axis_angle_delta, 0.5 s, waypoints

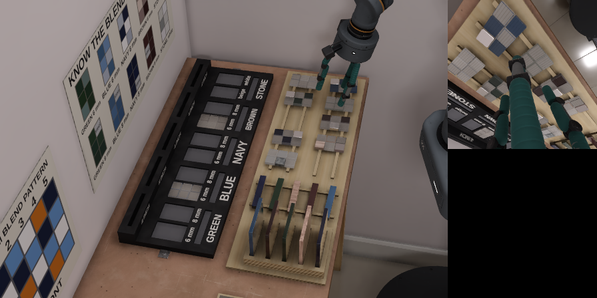R 317 -309 69, 24 -6 -97, -94 24 -25, 70. Base. Camera 562 1156 1309, 3 -71 -70, -100 2 -6

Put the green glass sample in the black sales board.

position: 0.1 -0.4 -3.0; rotation: -0.11 0.26 -0.96 0.9
base: 0.0 0.0 0.0
